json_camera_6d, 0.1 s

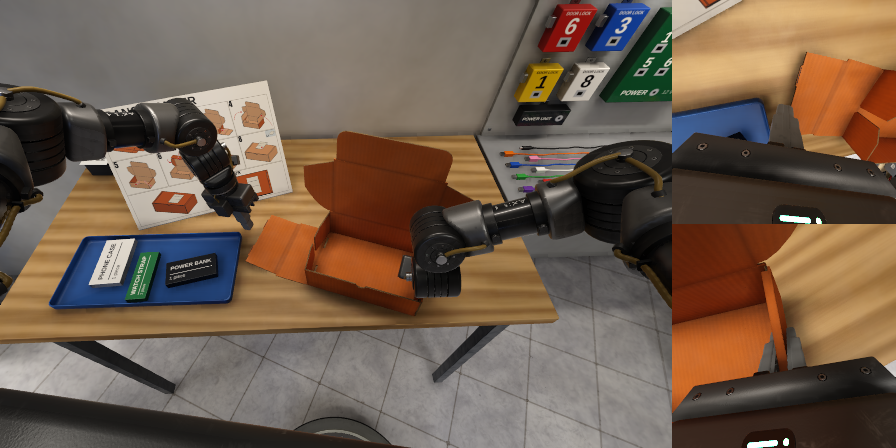R 200 109 745, 17 11 98, 95 24 -19, 9. L -219 0 800, 20 64 74, 93 11 -34, 0. Base. Head 7 53. Camera 697, 0 -61 -79
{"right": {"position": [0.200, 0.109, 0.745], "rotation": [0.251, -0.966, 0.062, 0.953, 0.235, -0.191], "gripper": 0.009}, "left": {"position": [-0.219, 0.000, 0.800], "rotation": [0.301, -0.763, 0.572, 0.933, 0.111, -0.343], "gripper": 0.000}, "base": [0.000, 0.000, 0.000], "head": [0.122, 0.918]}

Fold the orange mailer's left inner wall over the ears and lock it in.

{"right": {"position": [0.202, 0.109, 0.747], "rotation": [0.248, -0.968, 0.049, 0.952, 0.234, -0.195], "gripper": 0.000}, "left": {"position": [-0.218, -0.001, 0.800], "rotation": [0.300, -0.763, 0.572, 0.933, 0.112, -0.341], "gripper": 0.000}, "base": [0.000, 0.000, 0.000], "head": [0.121, 0.918]}
